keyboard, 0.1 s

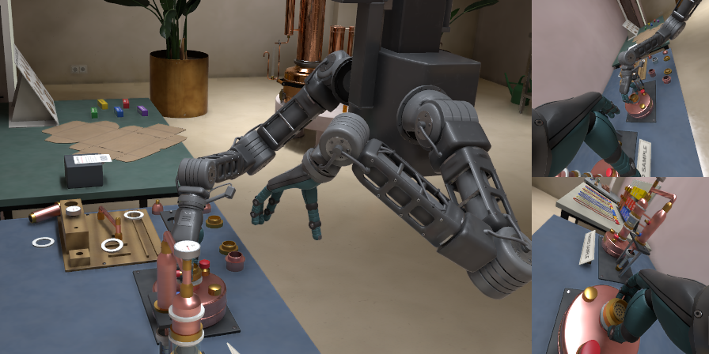R -136 737 1361, 0 100 0, -18 0 -98, 47, tips 15 16 124, 24 77 125, 6 78 125, -10 43 56. L 71 518 1149, 0 100 0, 82 0 -58, 96, tips 15 12 123, 21 -106 124, 4 -106 125, -13 -107 122. Base. Camera 851, 2 35 94, 100 -5 0

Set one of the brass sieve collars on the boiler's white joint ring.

R> a1 f3 x15
